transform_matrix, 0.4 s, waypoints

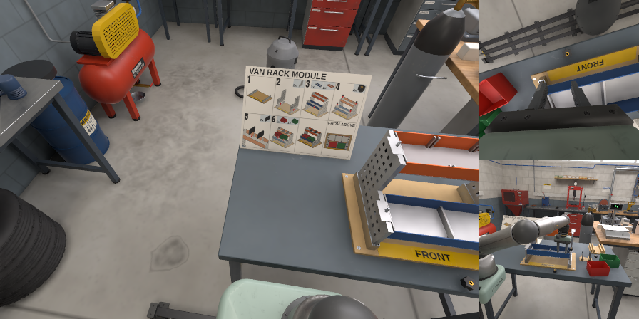R 263 -453 142, 0 0 -100, 19 98 0, 46. Base. Camera 7 161 682, 62 9 -78, 14 -99 0
matrix: -0.981 0.192 0.003 0.263 0.192 0.981 -0.003 -0.453 -0.003 -0.002 -1.000 0.142; gripper: 0.046
base: 0.000 0.000 0.000

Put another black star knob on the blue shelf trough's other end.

matrix: -1.000 -0.004 0.004 0.221 -0.004 1.000 0.001 -0.414 -0.004 0.001 -1.000 0.043
